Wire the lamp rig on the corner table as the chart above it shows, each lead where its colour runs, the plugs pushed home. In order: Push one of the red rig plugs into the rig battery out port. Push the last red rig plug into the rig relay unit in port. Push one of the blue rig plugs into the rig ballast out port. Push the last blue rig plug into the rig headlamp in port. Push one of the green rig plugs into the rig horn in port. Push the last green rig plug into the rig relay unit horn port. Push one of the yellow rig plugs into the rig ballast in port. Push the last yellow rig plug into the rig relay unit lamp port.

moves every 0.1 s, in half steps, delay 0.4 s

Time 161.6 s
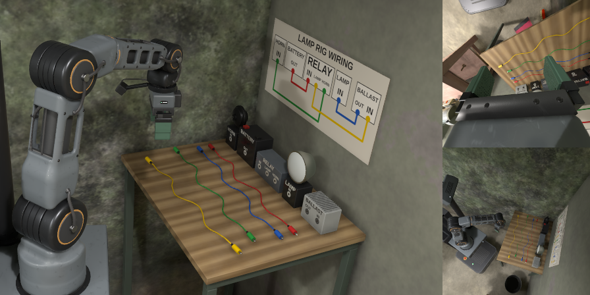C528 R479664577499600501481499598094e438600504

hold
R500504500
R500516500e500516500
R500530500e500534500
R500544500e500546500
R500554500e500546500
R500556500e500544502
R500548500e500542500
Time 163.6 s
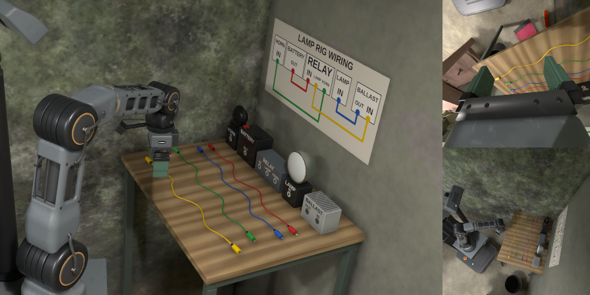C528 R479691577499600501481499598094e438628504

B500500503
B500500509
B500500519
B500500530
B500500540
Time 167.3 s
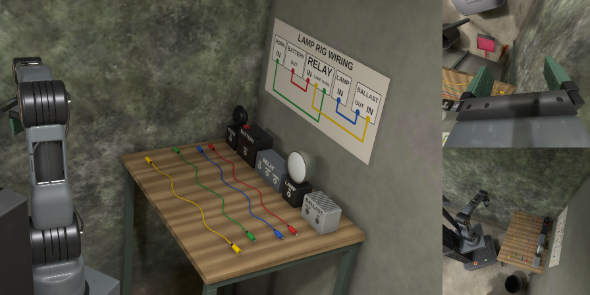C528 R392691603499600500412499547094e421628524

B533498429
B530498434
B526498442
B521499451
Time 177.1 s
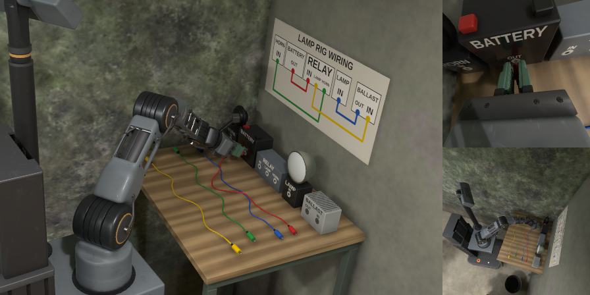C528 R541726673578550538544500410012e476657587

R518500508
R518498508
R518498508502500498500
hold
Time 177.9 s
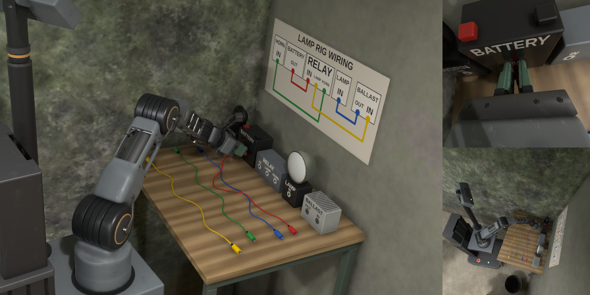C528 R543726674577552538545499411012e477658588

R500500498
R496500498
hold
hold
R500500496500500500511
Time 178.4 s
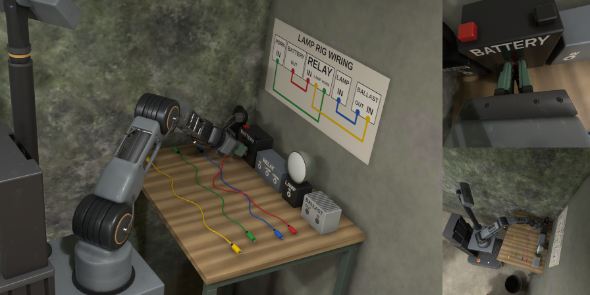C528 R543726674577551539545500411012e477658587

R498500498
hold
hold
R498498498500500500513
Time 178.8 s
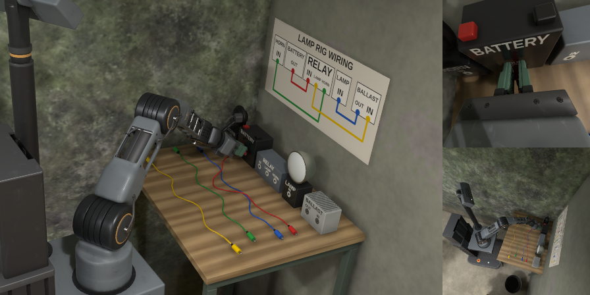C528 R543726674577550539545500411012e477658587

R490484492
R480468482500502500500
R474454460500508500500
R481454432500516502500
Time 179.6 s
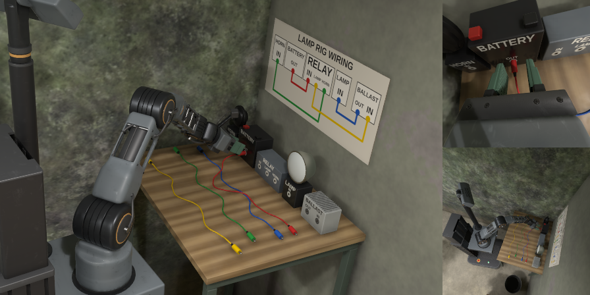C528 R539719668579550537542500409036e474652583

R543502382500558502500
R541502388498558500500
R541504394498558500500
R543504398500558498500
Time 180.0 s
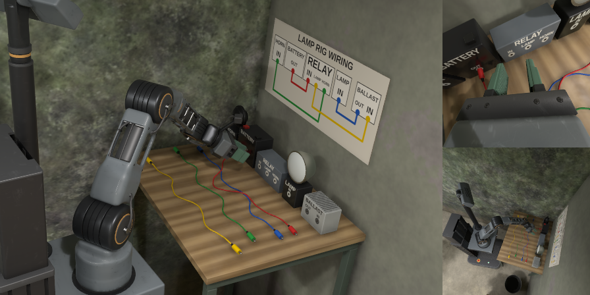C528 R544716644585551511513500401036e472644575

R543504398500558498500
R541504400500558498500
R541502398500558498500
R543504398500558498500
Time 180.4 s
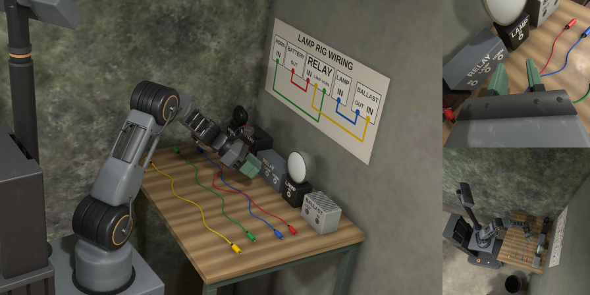C528 R553716622582552477473500404036e476644572

R547508396500556498500
R549516398500554498500
R545526412498548500500
R541536430498538502500
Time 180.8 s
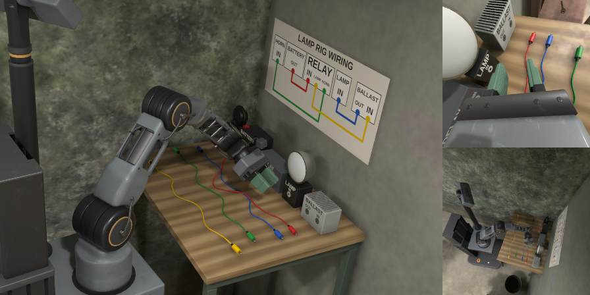C528 R562717601567551446436501423036e483646571

R530536456498524502500
R520530474498514500500
R510518490
hold
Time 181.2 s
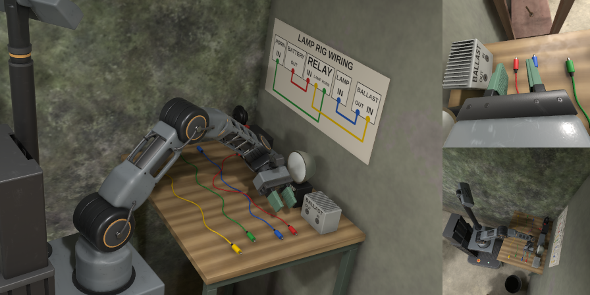C528 R571721582543551425413501451036e495653570

hold
hold
hold
hold
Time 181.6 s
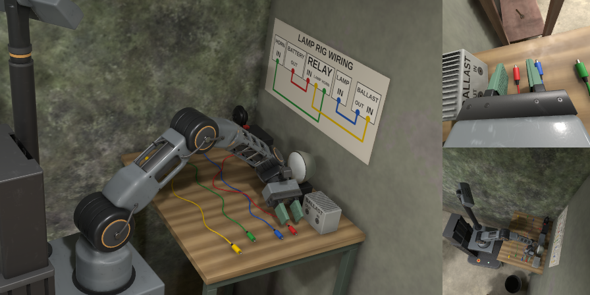C528 R575726577535550421409500459036e501659570

hold
R504510500
R508522500
R508526500
R504522500500500500492
R500516500
R500510500
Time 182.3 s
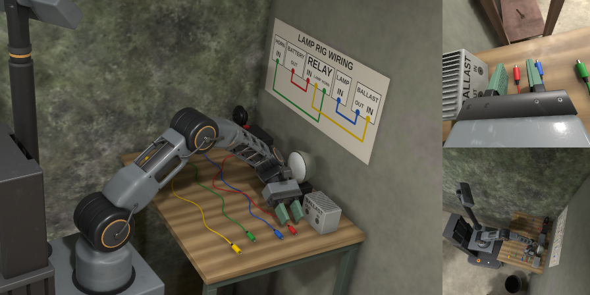C528 R576727577536550421409500459036e502659570

hold
hold
R500500500500500500472
hold
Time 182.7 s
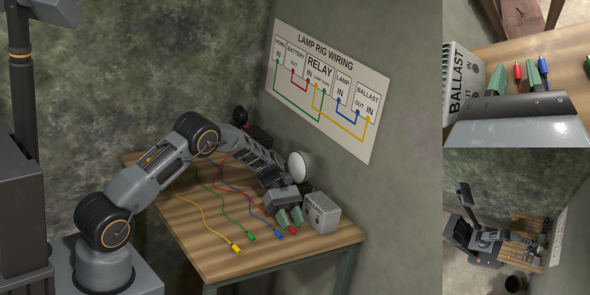C528 R577732577536550421409500459036e503662571

hold
hold
hold
hold
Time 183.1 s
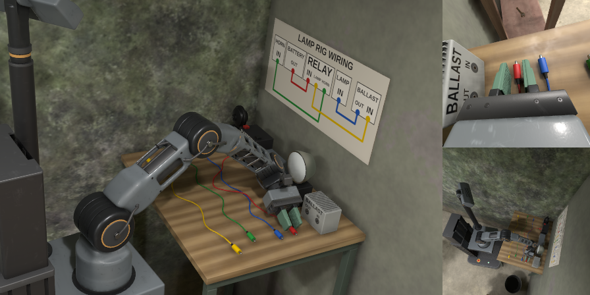C528 R577732577536550421409500459019e504663571

R498480500502498498500
R492460502502494496500
R472446512500484496500
R448446524496472500500
R424458533492460502500
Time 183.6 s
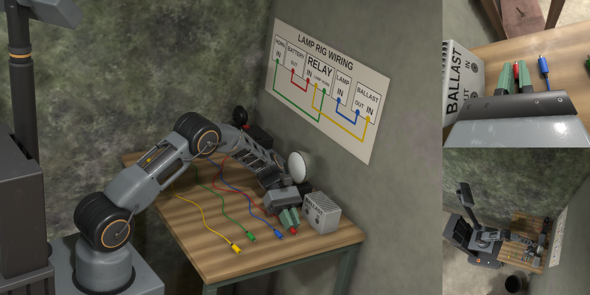C528 R577732577536550421409500459012e504663571

R412472537490452506500
R412488537490448508500
R414496535490448508500
R418500533492448506500
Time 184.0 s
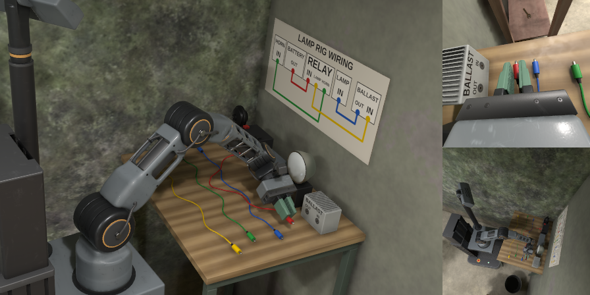C528 R571723579545549426414502449012e496653569

R424502537494448506500
R430502543496446506500
R438502551500446506500
R447500562502446506500
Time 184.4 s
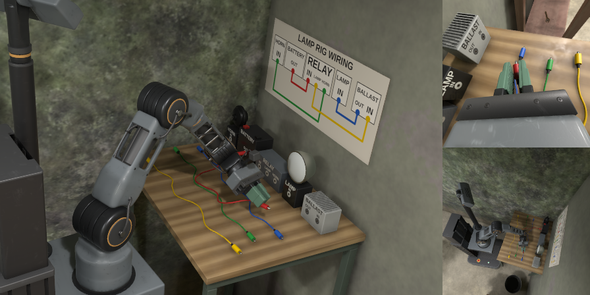C528 R552719587568546443438494421012e480640565

R459500574504448504500
R477502592506448504500
R493502608508448504500
R513504618508450504500
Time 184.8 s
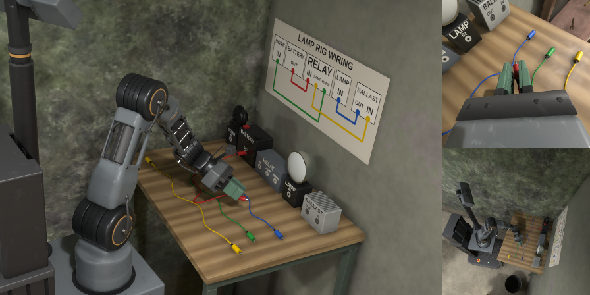C528 R537719595583548472473490404012e468634559

R529504622508454504500
R543510618508462502500
R551512612508468500500
R557518593506476500500
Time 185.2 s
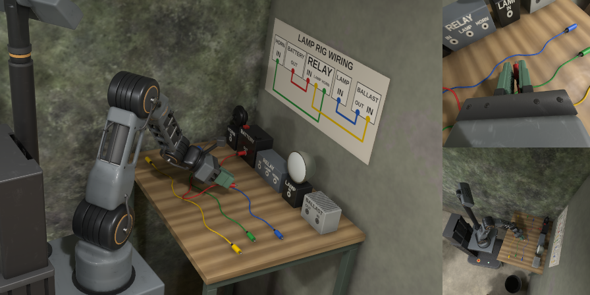C528 R531720613586551506511493401012e465633558

R557520569504486500500
R550520540502494498500
R538516522
R522508508
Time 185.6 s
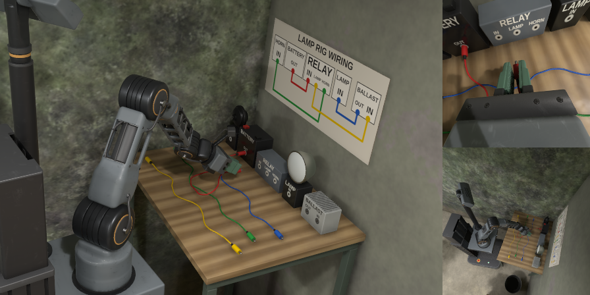C528 R538721638580551532538498408012e471638567

hold
hold
hold
R502500500
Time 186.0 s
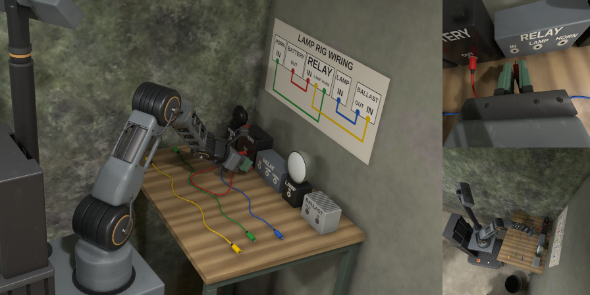C528 R548725649577550538545499411012e477645574

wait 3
R508500506
R516500510
R518502510
R514502508
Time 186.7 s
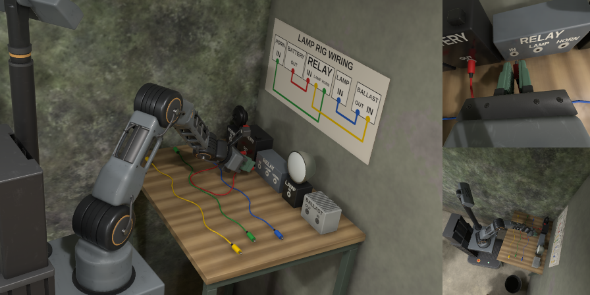C528 R549726649578550538545499410012e478646574

R512498506
R512498504
R512498504
R514500504
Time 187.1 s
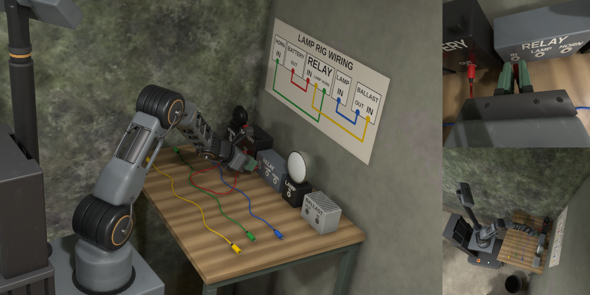C528 R551726651578550538545499410012e479647575

R514500506
R516500508
R518500508
R518500508
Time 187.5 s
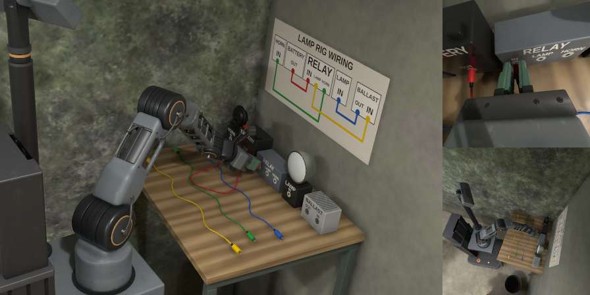C528 R553726652577550538545499411012e480648576

R518498508502500498500
R518498508
hold
hold
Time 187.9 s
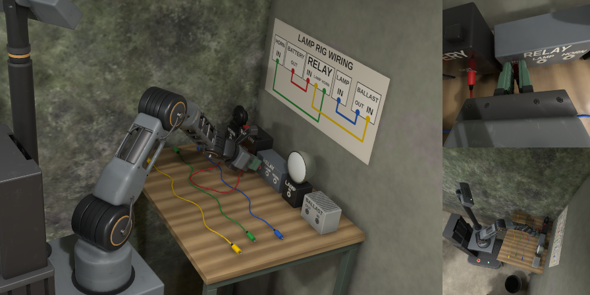C528 R554726653577551538545499411012e481649576

R508500504
R500500498
R498500498
hold
hold
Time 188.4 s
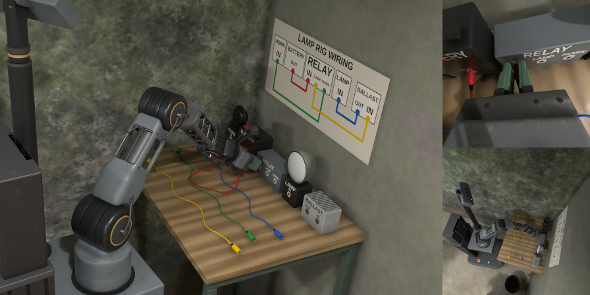C528 R554726653577552538545500411012e481649576

R500500498500500500511
hold
hold
hold
hold
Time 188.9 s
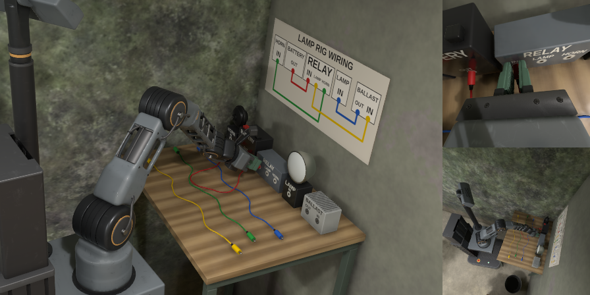C528 R554726652577550539545500411012e481649576

hold
R494490496500500500512
R482476490502500498500
R472462470504506498500
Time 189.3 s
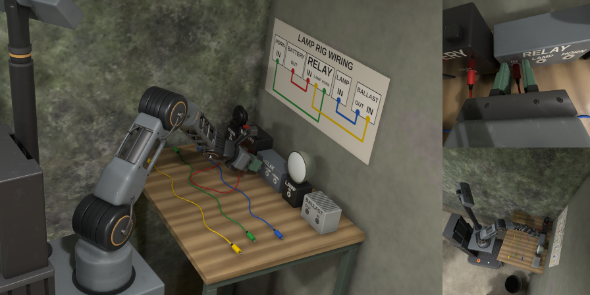C528 R554726652577550539545500411023e481649576

R469452444504518500500
R479458412504532500500
R495478390504546500500
R511496382504556500500
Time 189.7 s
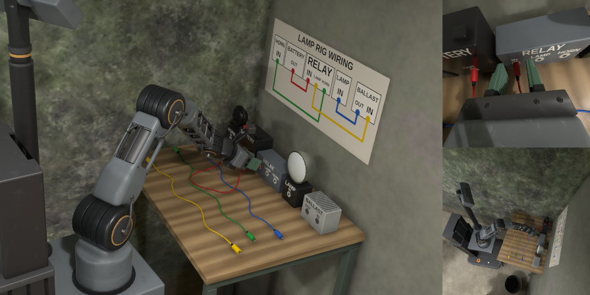C528 R552723651578549539545500411035e480647575

R517502386504560500500
R519502394502562500500
R519504400502562500500
R519506406500562500500
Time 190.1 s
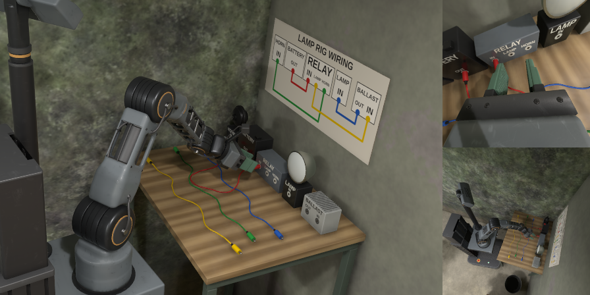C528 R549716632585548520521504402035e473639566

R519504408500562500500
R521504410500560502500
R523504410500560502500
R523506410500560502500
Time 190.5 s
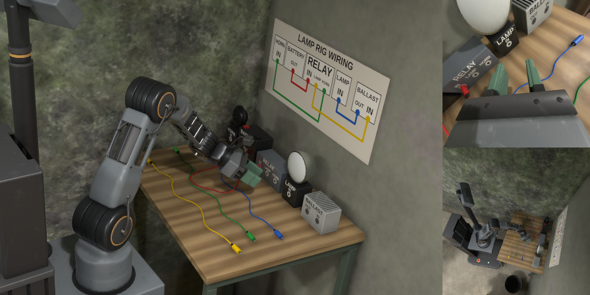C528 R552717610586548484479506403035e474638564

R525510408500560502500
R527520412500556504500
R527532424498548506500
R523536442496536506500
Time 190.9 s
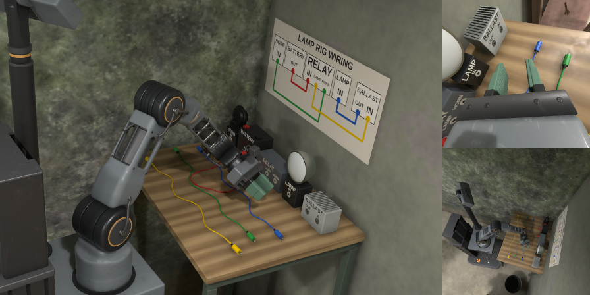C528 R557717592571549450440505420035e479640565

R516534462496522504500
R510524480496512502500
R504512494
hold
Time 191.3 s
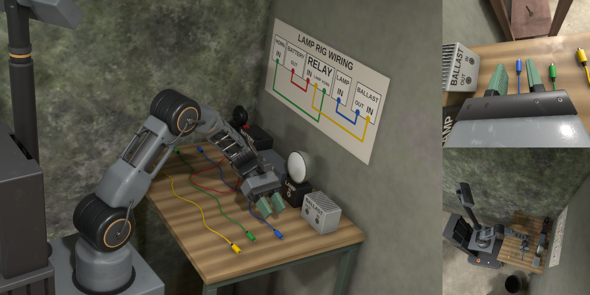C528 R563722575545551427414502448035e489646565

R500500500
hold
hold
hold
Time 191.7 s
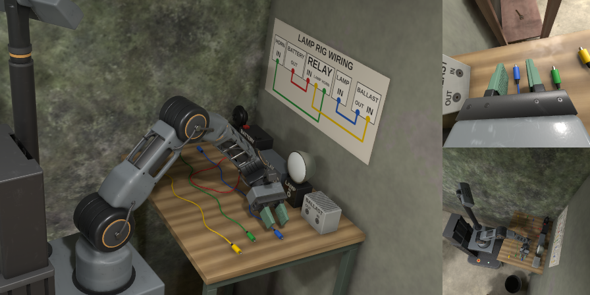C528 R565726571539550422410500455035e495650566

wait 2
R506510498
R510520498
R508526498
R502522500500500500493
R500514500
R500508500
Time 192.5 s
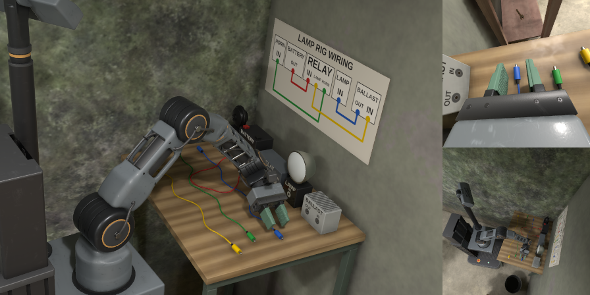C528 R565728571539550422411500455035e495651566

R500504500
hold
R500500500500500500471
hold
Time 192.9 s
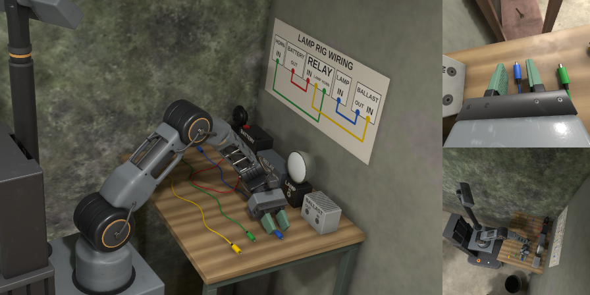C528 R566732571539550422411500455035e497653567

hold
hold
hold
hold
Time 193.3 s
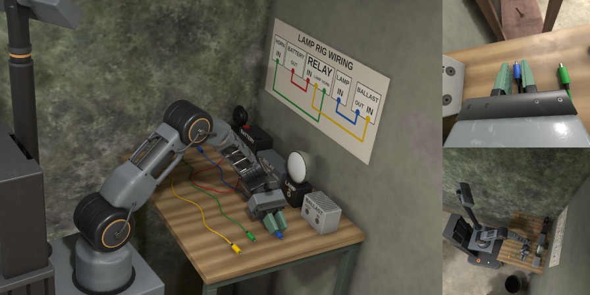C528 R566732571539550422411500455015e497653568

R500484500502496498500
R498468500500490494500
R496460502496478492500
R494464504492464492500
R496468508490452494500
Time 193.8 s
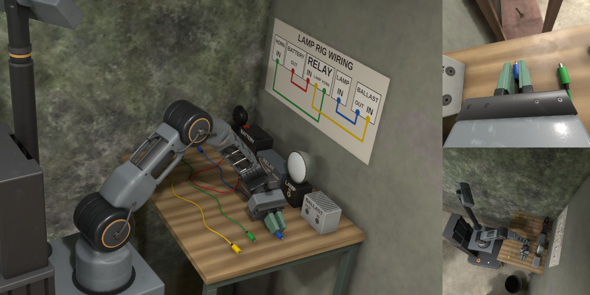C528 R566732571539550422411500455012e497653568

R498470512488448494500
R500478518488446494500
R500486522490444496500
R502494524490444500500
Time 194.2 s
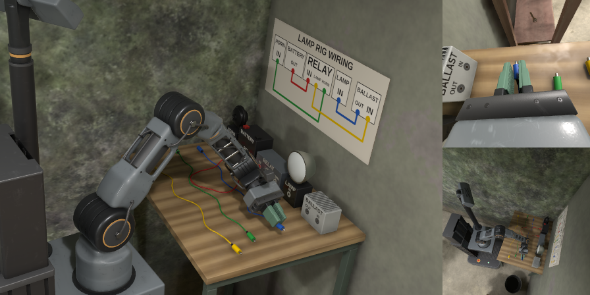C528 R565724571556545430421503438012e492647564

R504498524488444502500
R508502524488444504500
R510504524490446506500
R516506526488446508500
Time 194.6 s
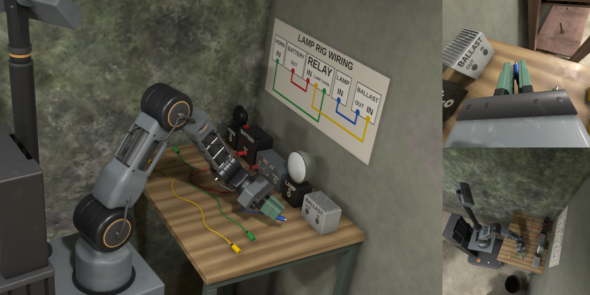C528 R565720575581538455451499413012e484640559

R520508526486446508500
R528510526484446508500
R532512524482448510500
R536514520482454510500
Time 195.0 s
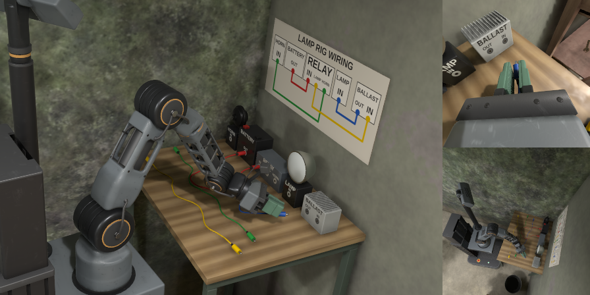C528 R567721580591538486489491401012e481636554

R538514518482462508500
R536514516486474504500
R530512512492486502500
R516506506498494500500
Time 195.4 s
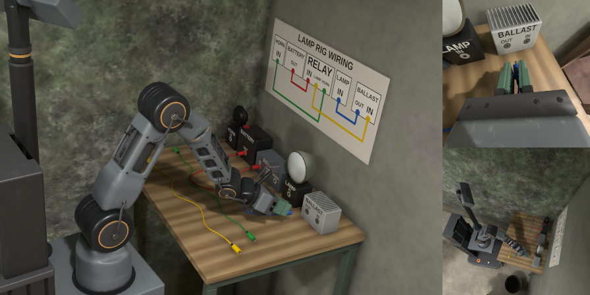C528 R573723586588544516527479406012e483636550

hold
hold
hold
hold
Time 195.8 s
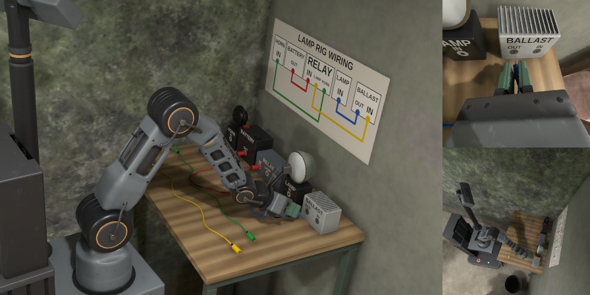C528 R579726589584548526543473414012e488638549

hold
hold
R504498504
R510498508
R512500510
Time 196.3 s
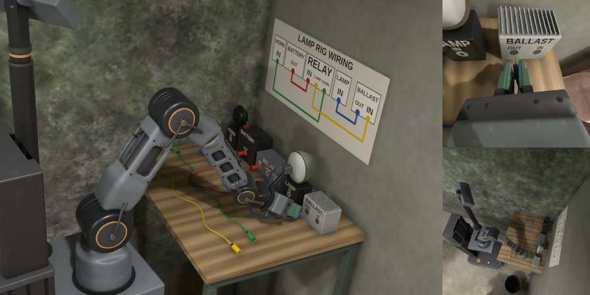C528 R579726589584548526543473414012e489638549

R510500508
R510498506
R512498506
R512500506
R512500506
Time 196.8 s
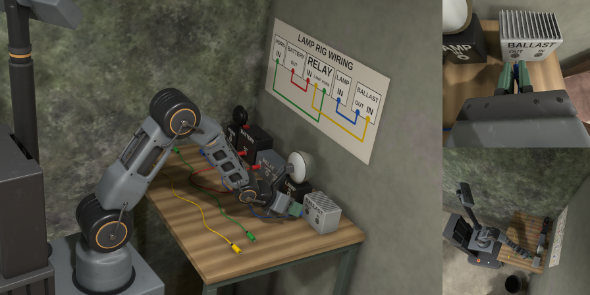C528 R581726590584548526543473414012e490639550

R510500504
R512498506
R516498506
R518498508
